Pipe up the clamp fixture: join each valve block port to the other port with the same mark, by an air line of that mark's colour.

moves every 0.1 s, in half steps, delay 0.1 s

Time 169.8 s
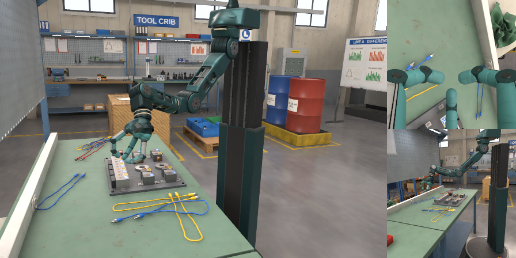C514 R442586485454584472419473551025t500479637i518510636m482511637e496547560

R500538500e502538501
R500548500e502542501
R500552500e502544501
R500550500e502544501
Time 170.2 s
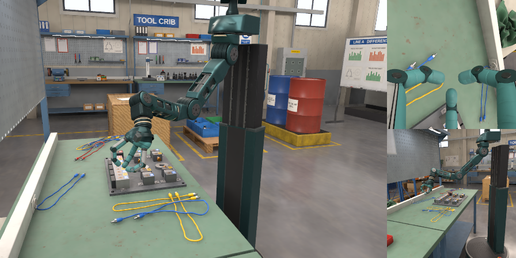C514 R442595485454584472419473551025t500479637i518510636m482511637e496555560

R500544500e502544501
R500540500e502542501
R500536500e500542500
R500540500e500542500
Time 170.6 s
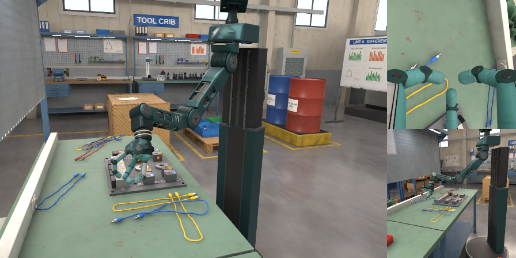C514 R442605485454584472419473551025t500479637i518510636m482511637e496564560

R500544500e502542501
R500540500e500540500
R500538500e500540500
R500540500e500542500
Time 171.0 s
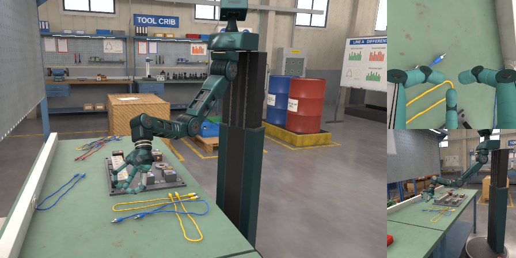C514 R442614485454584472419473551025t500479637i518510636m482511637e496573560

R500542500e500544500
R500542500e500544500
R500542500e500542500
R500540500e500540500
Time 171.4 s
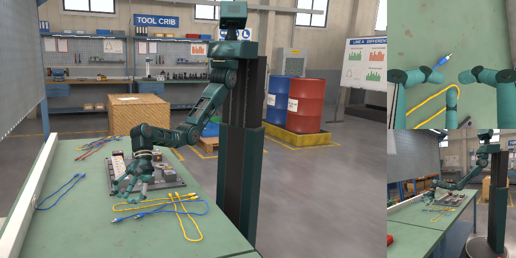C514 R442623485454584472419473551025t500479637i518510636m482511637e496583560

R500532500e500540500
R500520500e499532497
R500510500
hold
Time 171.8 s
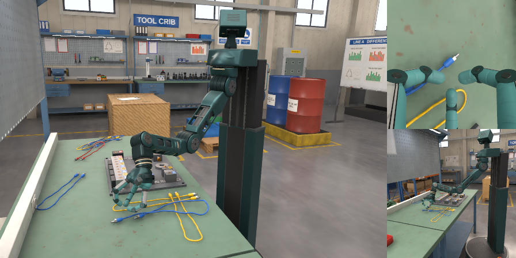C514 R442630485454584472419473551025t500479637i518510636m482511637e496591560

hold
hold
hold
R489510488
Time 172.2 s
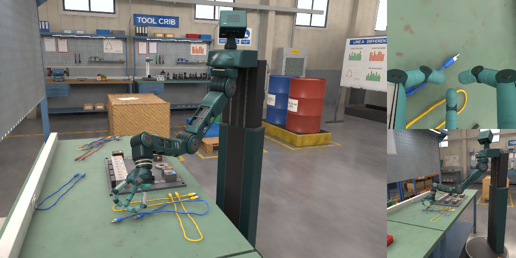C514 R442631485454584472419473551025t500479637i518510636m482511637e496591560

R479520474500498500500
R473522466499496502500
R476522469
R487520481498498499500
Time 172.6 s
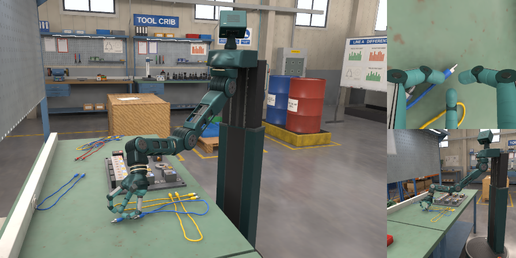C514 R438635479454584471418472550025t500479637i518510636m482511637e493586556

R496518494
R499514502
R499510502
R500508500
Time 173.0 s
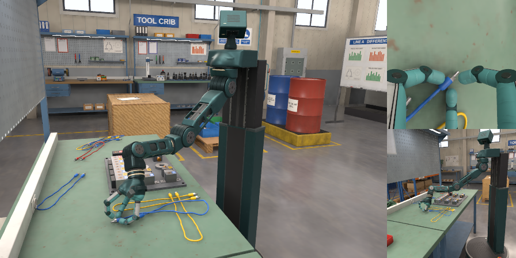C514 R437638478454584470418473550025t500479637i518510636m482511637e491582554

hold
hold
Rt500503500i498499500m503498500
Rt500505500i496498500m505497500
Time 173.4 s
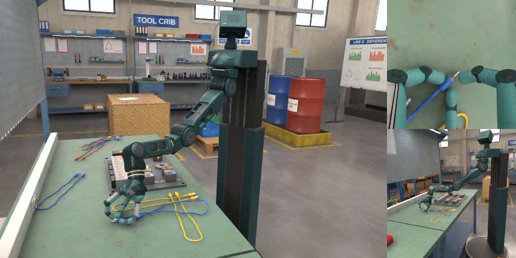C514 R437638478454584470418473550025t500479637i518510636m482510637e491582554

Ri496498500
Rt500504500i496498500m504497500
Rt500504500i496498500m504497500
Rt500499500i496498500m500500499
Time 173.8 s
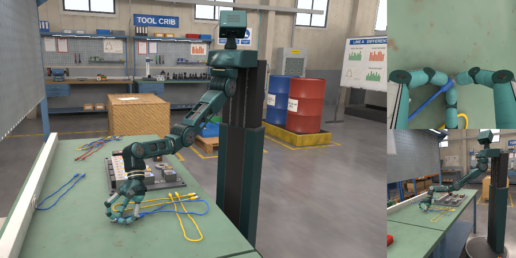C514 R437639478454584470418473550014t500485637i514508636m487508637e491582554

Rt500502497i497498497m504498496
Rt500505495i493496494m509495493
Rt500505496i496497496m507496495
Rt500506497m508495495
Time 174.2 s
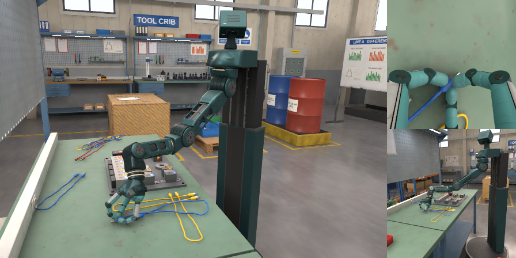C514 R437639478454584470418473550009t500485635i509505633m488507636e491582554

R500500500i498499500m509495494
R500496500t500507496
R500488500i497498499m510494492
R500478500t500506496i499499500m509494494
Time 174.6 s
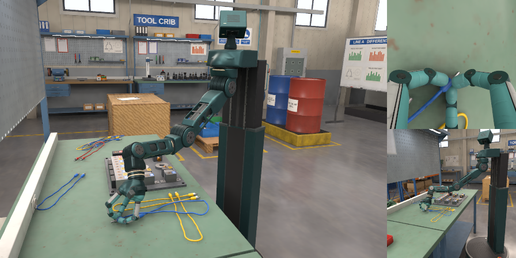C514 R437638478455584470417473550009t500485636i508505633m488507636e491582554

R500468500m509494493
R501450504501502498500m508494493
R504434514499508491500m508494493
R508430539496520480500m508494493
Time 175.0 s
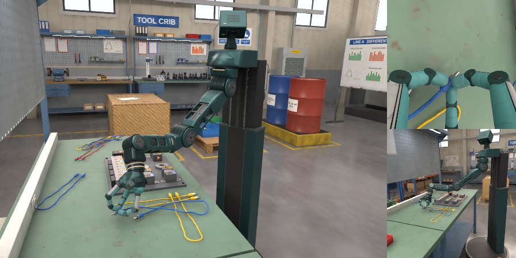C514 R437629478455585471418474551009t500485636i508505634m488507636e491582554

R513438563495532469500t500507495i498499500m510493492
R515456575495538463500t500508494i497498499m511492490
R515474575494540460500t500509493i496498498m512491489
R514486572494540460500m512491489
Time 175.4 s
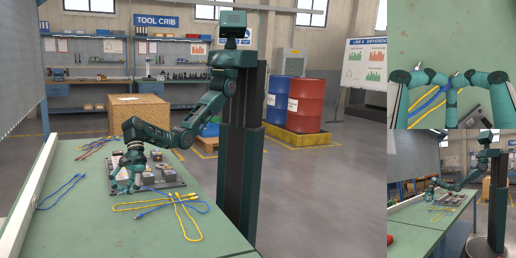C514 R441618492470592477429495570009t500485636i508505634m488507636e489586560

R514490568494540460500m512491489
R514492568494542460500i497498499m512491489
R515494568496540461500i497498499m512491489
R515494570494540460500t500508494i499499500m510491490
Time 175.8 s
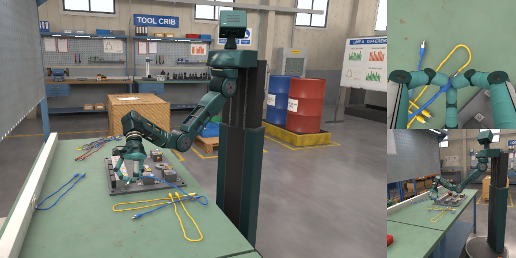C514 R444615507492597478455516588009t500485636i508505634m488507636e487592570

R515496570494540460500t500506496i501500502m508492492
R515496570494540460500t500507495i500499501m510491491
R515496570494540460500i501500502m509492491
R514496572494540460500i501500502m509492491
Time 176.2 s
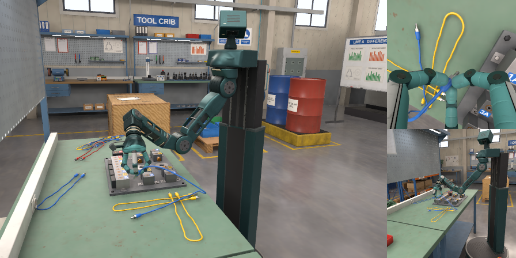C514 R448614523514595473490528595009t500485636i508505634m488507636e487598580

R515498575495540463500i501500502m509492491
R521502585495538463500i501500502m509492491
R522508592495536465500m509492491
R519520578498526474500m509491491
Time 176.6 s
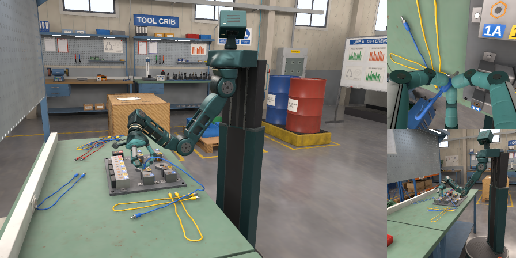C514 R452614540530588462527530591009t500485636i509505634m488507636e491605593

R514528553499514485500t500508494i500499501m510490489
R508520526i501500502m509491490
R500508506t500507495i501500502m509491491
Ri501500502m509491491
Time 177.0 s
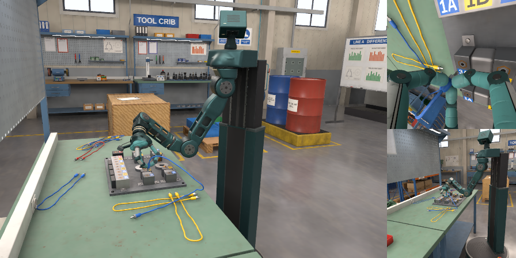C514 R454618550535584458539528588009t500485636i509505634m488507636e496609601

Ri501500502m509491491
Ri501500502m509491491
R500502500i501500502m509491491
R499512502503500499500i501500502m509491491
R497522501503500497500i502500502m509491491
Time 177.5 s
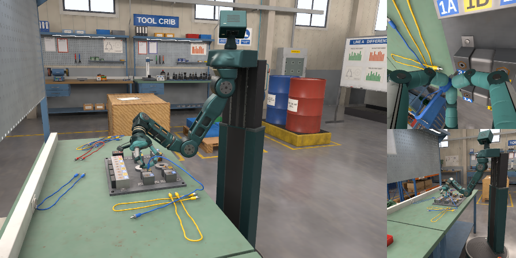C514 R454618550535584458539527588009t500485636i509505634m488507636e496609601

R497522501m509491491
R498516499m509491491
R500510500m509491491
R500506500m509491491
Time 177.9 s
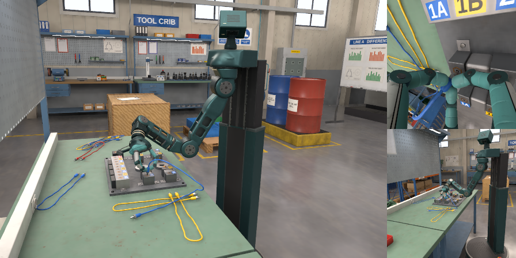C514 R454623551536584460539526588009t500485636i509505634m488507636e497610601

Rm509491491
Rm509491491
Rm509491490
Rm509491491
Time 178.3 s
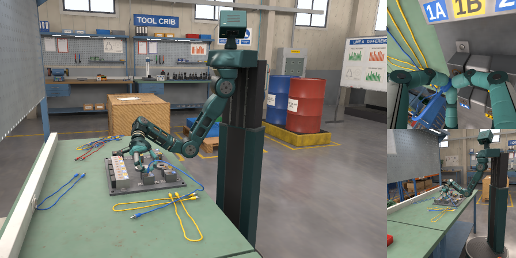C514 R454624551536584460539526588009t500485636i508505634m488507636e497610601

Rm509491491
R497500501505500504500m509491491
R496500505510500509500m509491491
R494502506515498513500i501500501m509491490
R494504506516498514500i494497494m510492491
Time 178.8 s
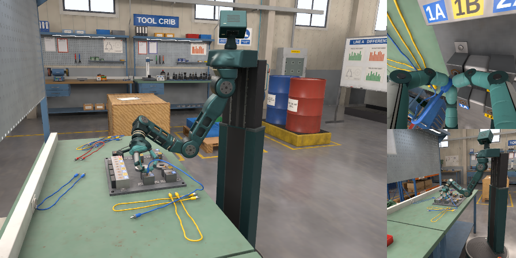C514 R453623551533587462538524589010t500485636i510506636m488507636e497610600

R496504507508500515500t500508495i493496493m511491490
R498506506498500512500t500509494i493496493m512490489
R498508499505500497500i498499499m511490489
R497506497513500485500i499499500m511490489
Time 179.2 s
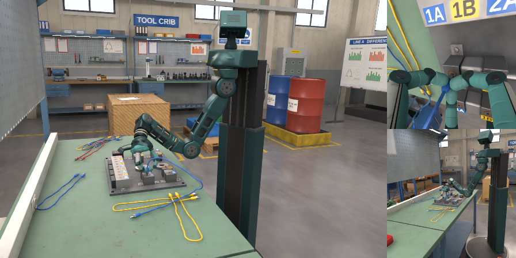C514 R453624552524591467535523591007t500485636i506503631m488507636e499611600

R496506499507500492500m511490489
R499506504496500505500m511490489
Rm511490489
R499506504m511490489
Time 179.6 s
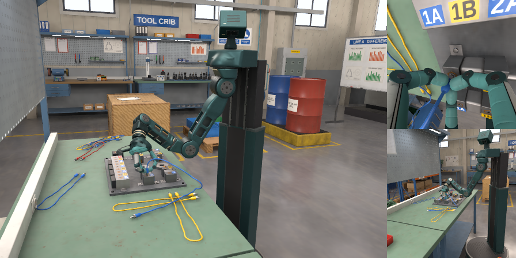C514 R452625552528591470536519591007t500485636i506503631m488507636e497610599

Rm511490489
Rm511490489
Rm511490489
Rm511490489
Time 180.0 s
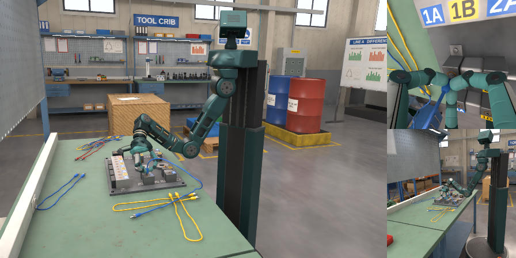C514 R452625552527591470536520591007t500485636i506503631m488507636e498610599

R498500499500500500500m511490489
Rm511489489
Rm511489489
Rm511489489
R500500500m511489489
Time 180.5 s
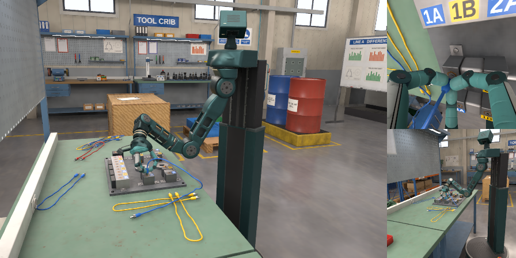C514 R452625552527591470536520591007t500485636i506503631m488507636e498610599

Ri500499501m511489489
Rm511489489
Rm511489489
Rm511491490
Rt500504497m505495495
Rt500499500m501500500
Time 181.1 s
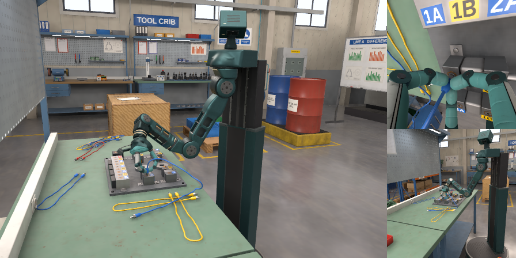C514 R452625552527591470536520591007t500485636i506503632m488507636e498610599

Ri501501500m499500500
Rt500498500i502501500m498501500
hold
hold
